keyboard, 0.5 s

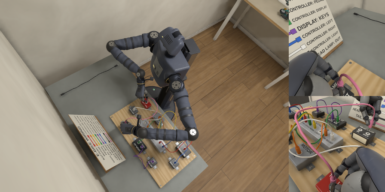R 186 1356 628, 52 83 -23, -43 2 -90, 0, tips 14 37 124, 17 58 125, 7 44 66, -9 40 59, -20 38 54. L 28 1345 431, -2 83 56, 100 -3 8, 0, tips 14 -36 124, 16 -57 125, 7 -45 63, -10 -43 56, -20 -38 54. Base. Camera 1448, 11 89 44, 99 -12 0

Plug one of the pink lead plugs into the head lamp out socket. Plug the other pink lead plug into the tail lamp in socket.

R> f12 L> f12 w1 j1 x1
